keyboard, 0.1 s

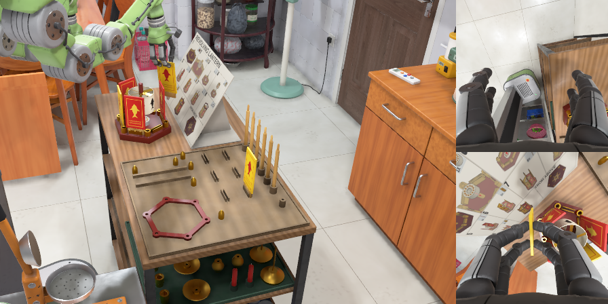R -195 786 1738, 15 99 8, -39 13 -91, 0, tips 18 -9 146, 18 7 146, -18 8 146, -18 -8 147. L -570 859 1900, 0 100 0, 99 0 12, 126, tips 18 74 147, 18 -74 147, -18 -74 147, -18 74 147. Base. Camera 1028, 2 56 83, 100 -4 0

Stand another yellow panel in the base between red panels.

R> a17 f9 w4 k1 q3
